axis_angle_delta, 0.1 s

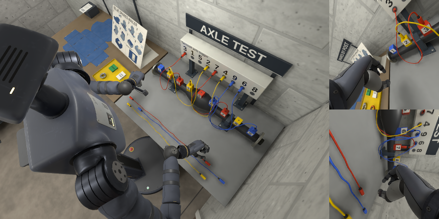R 416 -248 91, 37 -64 -68, 87 50 0, 12, tips 15 28 124, 16 66 125, 6 44 74, -10 40 66, -21 39 60. L 305 306 165, 4 30 -95, -76 -61 -22, 12, tips 15 -28 124, 15 -66 125, 6 -44 74, -10 -40 66, -21 -39 59. Base. Camera 270 -334 1027, 7 42 -91, 88 -46 -14

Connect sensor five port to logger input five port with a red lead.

right position: -0.7 -2.5 -3.1; rotation: 0.00 0.00 -1.00 5.0; gripper: 1.2; thumb: 0.0 0.0 0.0; index: 0.0 0.0 0.0; middle: 0.0 0.0 0.0; ring: 0.0 0.0 0.0; little: 0.0 0.0 0.0
left position: -2.7 0.4 -2.0; rotation: 0.60 0.66 -0.45 9.9; gripper: 1.2; thumb: 0.0 0.0 0.0; index: 0.0 0.0 0.0; middle: 0.0 0.1 -0.1; ring: 0.0 0.0 0.0; little: 0.0 0.0 0.0
base: 0.0 0.0 0.0
